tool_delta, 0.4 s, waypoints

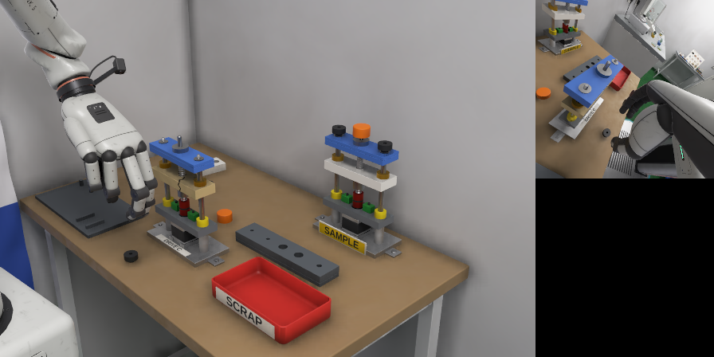R -260 529 1046, -1 100 0, 70 0 -71, 59, tips 22 26 176, 33 107 178, 8 106 177, -14 57 93, -31 57 83. Base. Camera 651, 0 42 91, 100 1 0

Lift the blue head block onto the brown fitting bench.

R521505397499500465499t500500500i500499500m500500500r500500501l501499500 B499500500
